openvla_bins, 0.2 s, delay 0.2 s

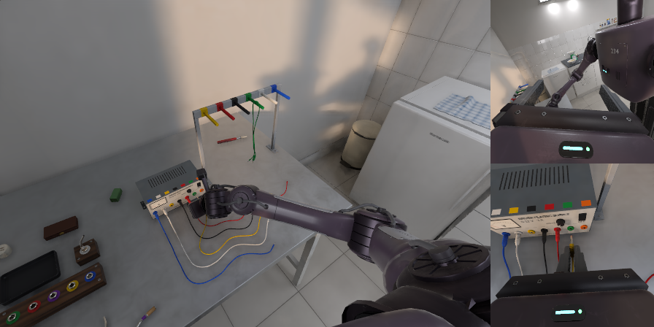R -147 133 797, -38 16 91, 82 -39 41, 7. L -282 87 189, 96 -14 25, 24 88 -40, 110. Camera 685, 0 -73 -69

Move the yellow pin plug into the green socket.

128 128 128 128 128 128 1 128 128 128 128 128 128 255
